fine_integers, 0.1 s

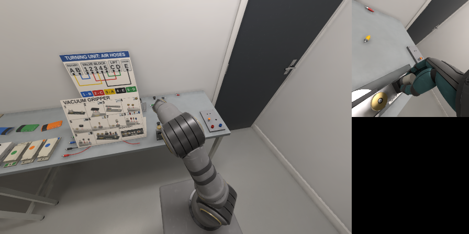R 502 29 955, 0 0 -100, 34 -94 0, 22, tips 13 20 104, 18 56 106, 3 54 106. Base. Camera 18 142 1518, 68 -15 -72, -21 -98 0
50220,2879,95461,30897,5415,-1,2232,1275,1978,10440,1765,5560,10575,293,5380,10588,0,0,0

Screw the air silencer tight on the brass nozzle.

50194,2870,95448,30905,5376,3,587,1368,3112,10144,1772,4788,10335,388,5011,10397,-1,0,0
